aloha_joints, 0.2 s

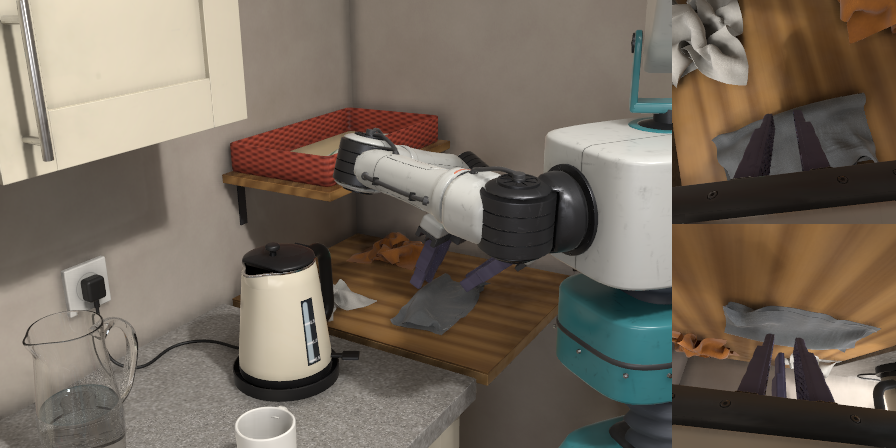R joints 23 9 -36 110 24 -71 0, 519 40 55, 55 54 -64, -70 71 0, 27. L joints 93 19 -107 87 -111 78 102, 573 120 54, 36 21 -91, 49 -87 0, 27. Torso joints 404. Base. Camera -736 741 672, 90 -30 -33, -33 -94 -4
[1.630, 0.334, -1.870, 1.518, -1.929, 1.368, 1.783, 0.21, 0.394, 0.162, -0.626, 1.919, 0.420, -1.243, 0.002, 0.21, 0.404, 0.000, 0.000, 0.000]

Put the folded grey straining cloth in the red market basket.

[1.619, 0.319, -1.863, 1.482, -1.923, 1.365, 1.790, 0.21, 0.356, 0.135, -0.656, 1.911, 0.345, -1.191, 0.027, 0.21, 0.404, 0.000, 0.000, 0.000]
